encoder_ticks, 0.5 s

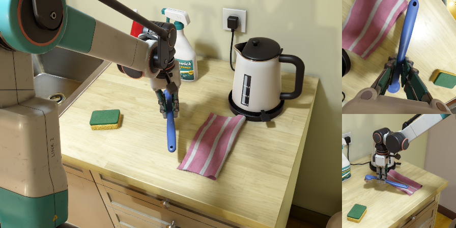R joints -14 24 133 0 90 -25, 565 139 1000, 0 0 -100, -64 77 1, 18. Torso joints 130. Camera -9 -417 1722, 53 51 -68, 61 -78 -11
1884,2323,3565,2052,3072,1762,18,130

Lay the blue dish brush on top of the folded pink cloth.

1996,2329,3567,2049,3069,1882,7,130
